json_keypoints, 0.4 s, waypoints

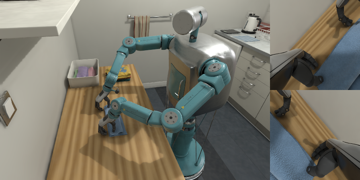R 595 -107 19, -17 -2 -99, 98 14 -17, 33, tips 15 22 124, 21 70 125, 4 70 125. L 591 113 19, -17 3 -98, -97 14 18, 32, tips 15 -23 124, 21 -70 125, 4 -70 125. Base. Camera 613 806 772, -21 -80 -56, -97 25 0
{"right": {"points": [615.3, -103.9, 137.3, 568.9, -110.3, 23.6, 620.8, -103.0, 14.5], "thumb": [15.2, 21.8, 124.0], "index": [21.1, 69.7, 125.4], "middle": [4.1, 70.2, 125.3]}, "left": {"points": [611.6, 109.9, 136.8, 565.4, 116.9, 23.2, 616.2, 109.5, 14.0], "thumb": [14.8, -22.6, 124.3], "index": [21.1, -69.8, 125.3], "middle": [4.3, -69.7, 125.2]}, "base": [0.0, 0.0, 0.000]}

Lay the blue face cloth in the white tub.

{"right": {"points": [610.7, -103.5, 136.1, 570.5, -108.9, 21.4, 610.1, -103.4, 14.4], "thumb": [14.9, 25.9, 124.0], "index": [21.1, 61.3, 125.5], "middle": [4.1, 61.8, 125.3]}, "left": {"points": [606.9, 109.7, 135.3, 567.5, 115.7, 20.5, 604.6, 110.3, 13.8], "thumb": [14.6, -29.1, 124.5], "index": [21.1, -61.4, 125.3], "middle": [4.4, -61.4, 125.3]}, "base": [0.1, -0.2, 0.000]}
